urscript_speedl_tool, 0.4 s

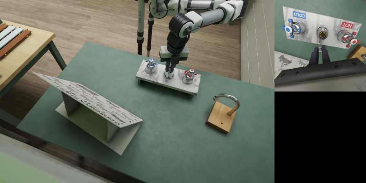R 150 546 478, 0 100 -1, 100 0 6, 12. Base. Camera 719, 0 84 54, 100 0 0

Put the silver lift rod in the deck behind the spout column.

speedl(in_tool([0.000, 0.000, 0.024, 0.00, 0.00, 0.00]), a=5)
rq_move(255)
set_base([0.000, 0.000, 0.000])
